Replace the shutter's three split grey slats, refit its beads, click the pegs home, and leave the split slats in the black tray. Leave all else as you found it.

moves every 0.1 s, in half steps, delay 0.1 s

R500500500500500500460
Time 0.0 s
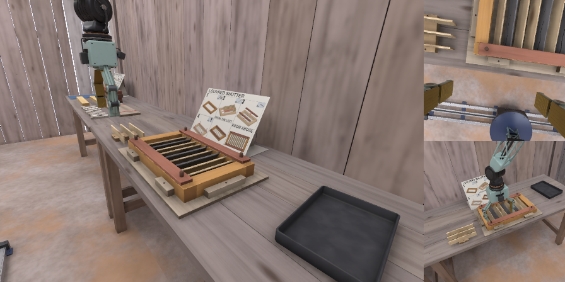C520 R402543449500600500561500421176e363371379

R501500503500496500460
R503502507500490500460
R507506511500480500460
R509510517500470500460
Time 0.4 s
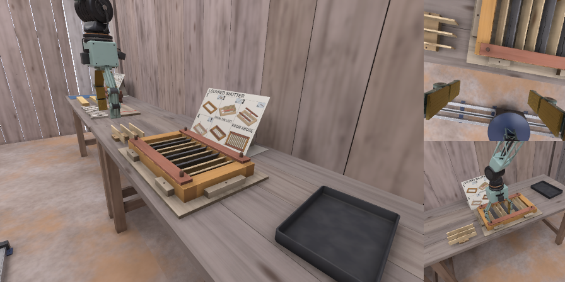C520 R402543451500600500567500426139e363372380

R511512521500464500460
R513512522500462500460
R514512523500462500460
R514512523501460498460
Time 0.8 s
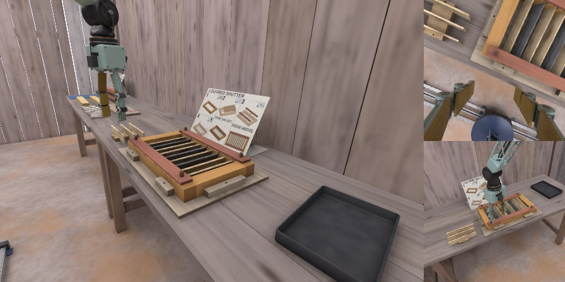C520 R405546455499600499585500447081e366376384

R512512523503460499460
R510512522502462501461
R513512522501462498500
R514512523501460498500
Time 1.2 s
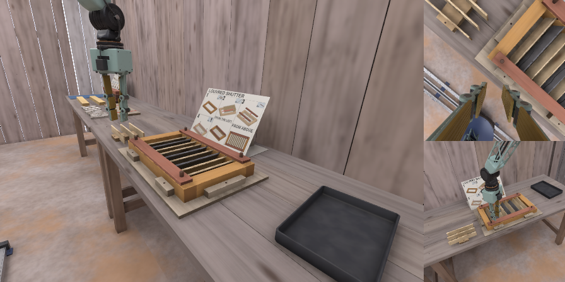C520 R408548460500600499597500474028e368380388

R512512523501460498500
R513512524502460501500
R512512523502462501500
R514510523503462499500
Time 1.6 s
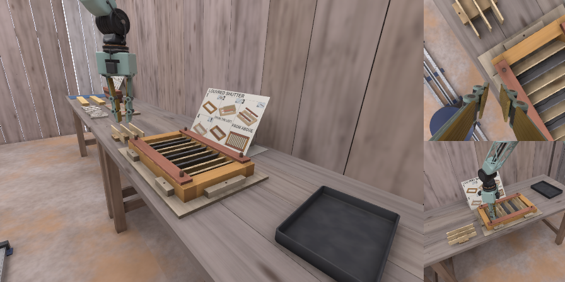C520 R410551465499600499600501503028e370384391

R513514522501460498500
R513512522501460498500
R513512522501460498500
R513512522503460499500
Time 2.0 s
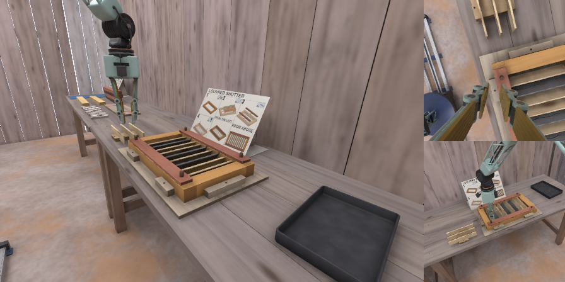C520 R413553469500600499594501533028e372388394

R513512524503462499500
R513512522500464500500
R510508518501470498500
R506508513501478498500
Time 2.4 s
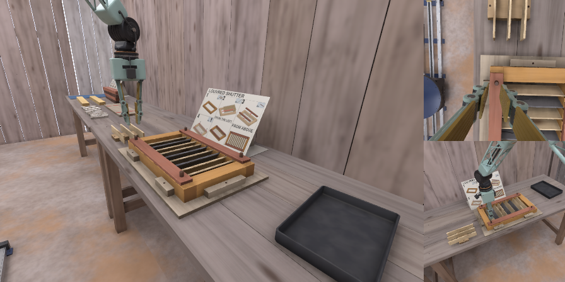C520 R416556474500600499583501556028e373392397

R503504507503488499500
hold
R500500500500498500500
R500498500500500500500
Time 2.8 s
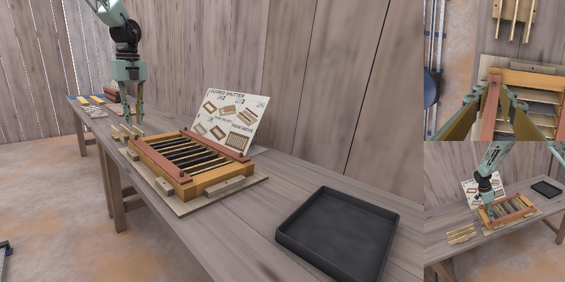C520 R416556475500600500579500561028e374393398

hold
R501512498
R502532501
R502554501
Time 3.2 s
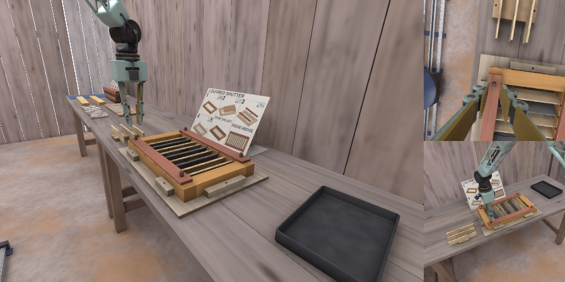C520 R416559475500600500579500561028e374394399

R501564498
R501562498
R502552501
R500530500
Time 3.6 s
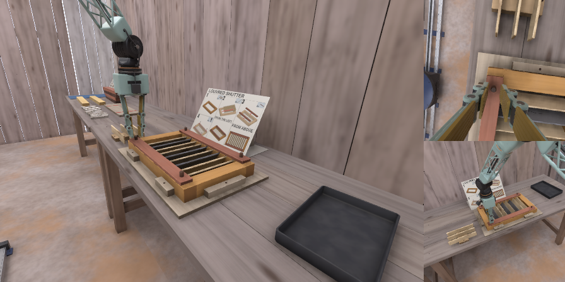C520 R417572475499600499579501561028e377402404

R498512499
hold
R500500500
hold
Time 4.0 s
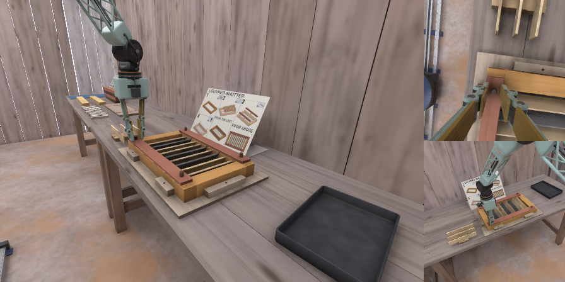C520 R417573475500600500579500561028e377402404

hold
R500500500500500500472
R500500500
hold
hold
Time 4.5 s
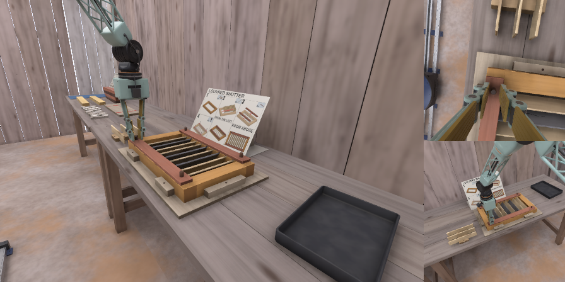C520 R416573474500600500579500561014e377402404

hold
hold
R500496500
R500488500
R502476501
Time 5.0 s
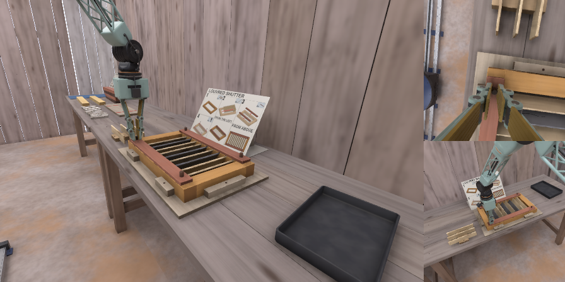C520 R416573474500600500579500561013e377402404

R502468501
R502470501
R502482501
hold
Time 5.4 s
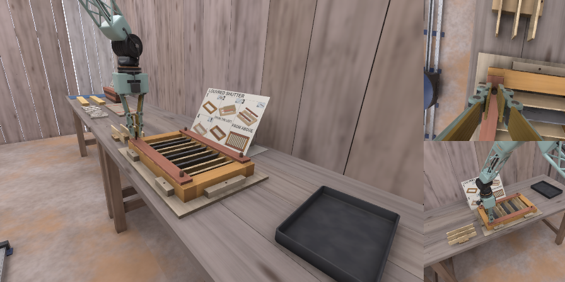C520 R417568474500600500579500561012e376399402

hold
R498500499
hold
hold
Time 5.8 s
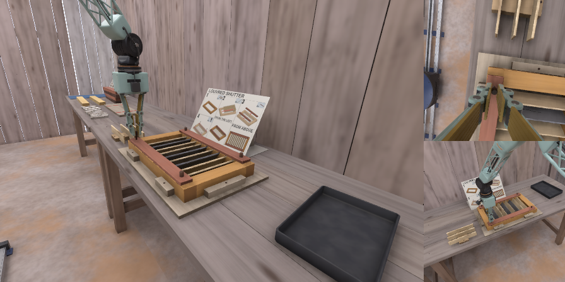C520 R416568474500600500579500561012e376399402

hold
R491502495
R484504488
R480502483
R483500485
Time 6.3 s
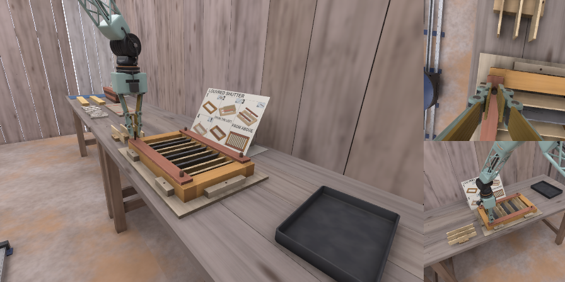C520 R414568472500600500579500561012e375397401

R489498491
R495500497499500502515
hold
hold
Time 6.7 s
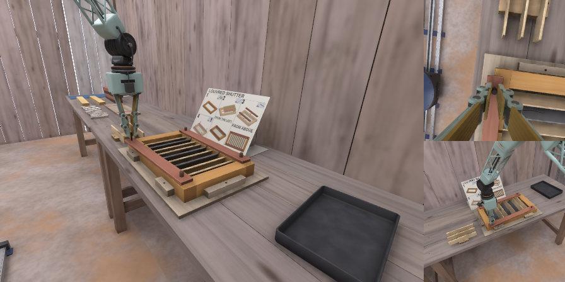C520 R412568471500600500579500561015e374396401

hold
hold
hold
hold
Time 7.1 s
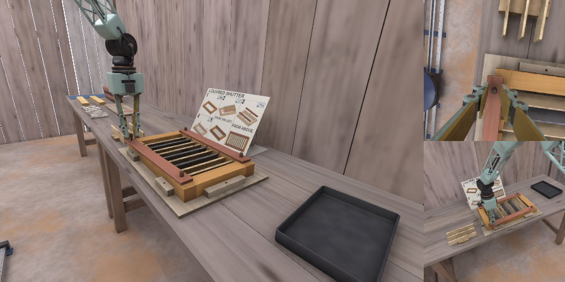C520 R412568471500600500579500561028e374397401

hold
R502500501
hold
hold
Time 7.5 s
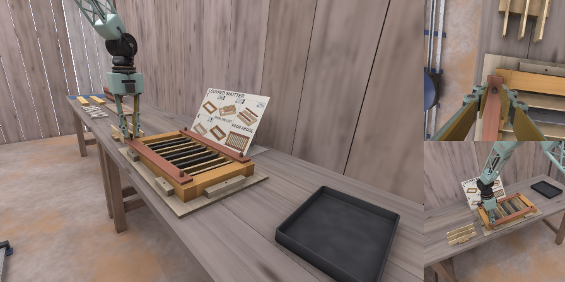C520 R412568471500600500579500561028e374397401

hold
hold
R500484500
R501466498
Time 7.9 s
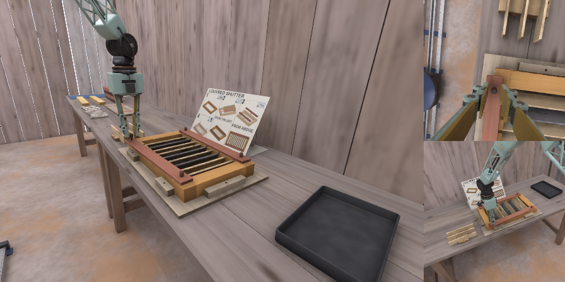C520 R413567471500600500579500561028e374396401

R506460494
R515470483
R535482460
R555490435
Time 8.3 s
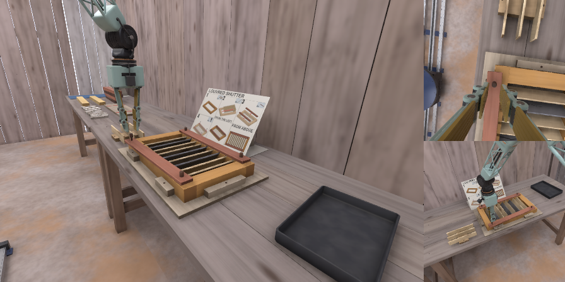C520 R416561467500600500579500561028e375391396

R571498419500500500500
R574500414
R575498410
R577500411
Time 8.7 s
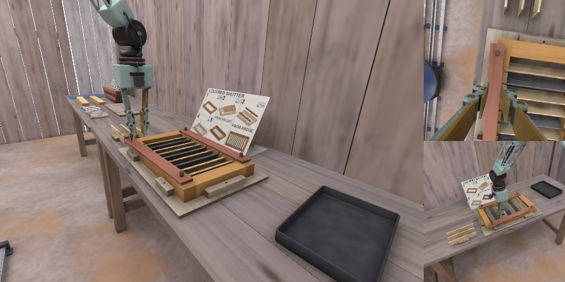C520 R431560449500600501579500561028e385387385

R577502411
R576500412
R577500411
R578500412
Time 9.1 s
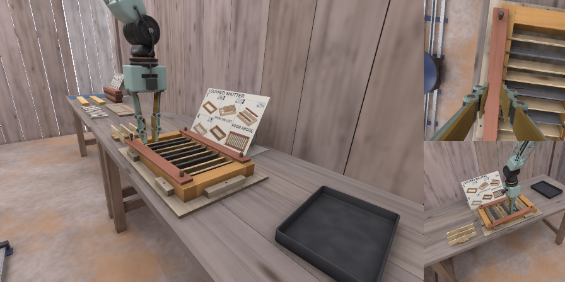C520 R447560431499600501579500561028e395386374

R578498412
R577500411
R576500412
R576502412
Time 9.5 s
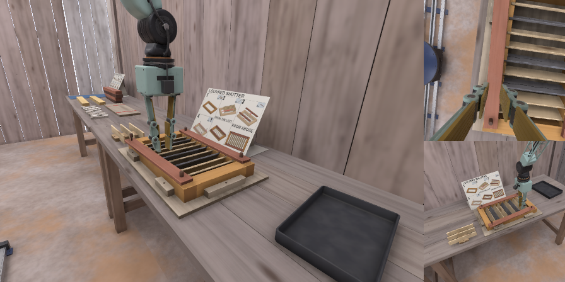C520 R465560409499600501579500561028e405385363

R573510416
R567522423
R545540448
R522552476
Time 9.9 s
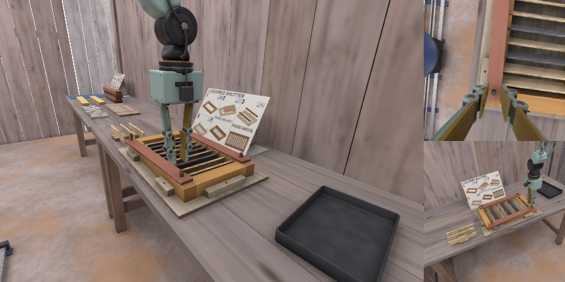C520 R477565396499600501579500561028e415388354

R506552494
R502542501
R500522500
R500508500
